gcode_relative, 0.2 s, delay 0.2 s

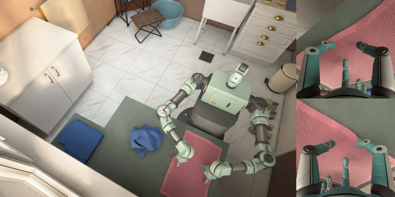R 557 -94 838, 0 0 -100, -100 0 0, 60, tips 0 -38 147, 33 19 146, -33 19 146. L 566 108 837, 0 0 -100, 100 0 0, 60, tips 0 39 147, 33 -19 147, -33 -19 146. Base. Camera 903 -171 2183, -44 -23 -87, -47 88 0

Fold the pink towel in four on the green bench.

T1 G91 G1 X0.3 Y-0.5 Z-4.3 A0.0 B0.0 C0.0 S61.7
T2 G91 G1 X0.4 Y0.2 Z-4.2 A0.0 B0.0 C0.0 S62.4
